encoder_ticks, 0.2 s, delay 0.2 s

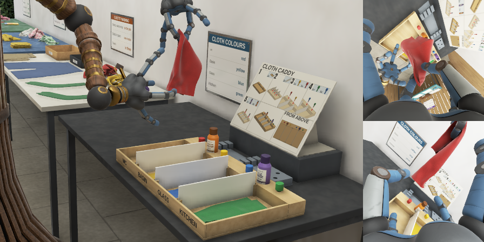R joints -61 63 137 107 31 -113 -29, 634 -28 1113, 69 72 0, 72 -69 -7, 100, tips 0 -60 179, 140 0 161, 0 60 179, -140 0 161. L joints 44 96 -99 112 83 -57 -66, 710 75 1285, 28 -31 -91, 73 68 0, 0, tips 0 5 175, 138 0 162, 0 -14 178, -138 0 161. Torso joints 596. Base. Camera 757 -1816 1521, -2 96 -29, 100 3 3
1359,2768,3607,3264,2405,757,1722,100,0,-60,179,140,0,161,0,60,179,-140,0,161,2545,3144,926,3322,2988,1403,1298,0,0,5,175,138,0,162,0,-14,178,-138,0,161,596,0,0,2048

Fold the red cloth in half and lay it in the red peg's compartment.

1333,2758,3584,3248,2413,781,1800,100,0,-59,179,140,0,161,0,60,179,-140,0,161,2548,3141,928,3316,3002,1406,1254,0,0,-3,170,140,0,160,0,1,169,-140,0,160,596,0,0,2048
